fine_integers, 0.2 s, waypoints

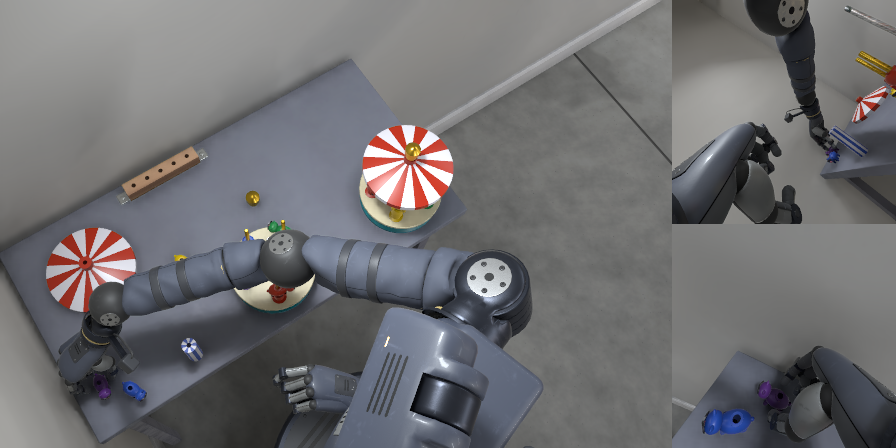R 529 242 830, -20 7 -98, 33 94 0, 21, tips 15 22 124, 15 72 126, 6 43 74, -10 40 66, -22 39 59. L 240 44 931, 51 61 -60, -63 -21 -75, 25, tips 16 -19 107, 17 -75 107, 6 -43 74, -10 -40 66, -21 -39 59. Base. Camera 104 154 2216, 19 -30 -94, -77 -63 4
52948,24199,82999,-4958,-28908,-463,2102,1469,2189,12395,1530,7232,12558,643,4349,7374,-989,4003,6616,-2154,3946,5913,23990,4378,93057,-19189,11191,-1873,2515,1608,-1884,10684,1660,-7454,10735,616,-4345,7413,-972,-4034,6571,-2147,-3932,5945,0,0,0

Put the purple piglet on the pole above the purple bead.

52965,24219,82985,-4983,-28923,-469,2121,1481,2138,12398,1525,7215,12554,641,4358,7393,-995,4001,6596,-2133,3948,5917,23986,4392,93057,-19189,11192,-1874,2503,1609,-1956,10682,1661,-7441,10730,617,-4359,7361,-974,-4047,6573,-2130,-3931,5949,14,0,0
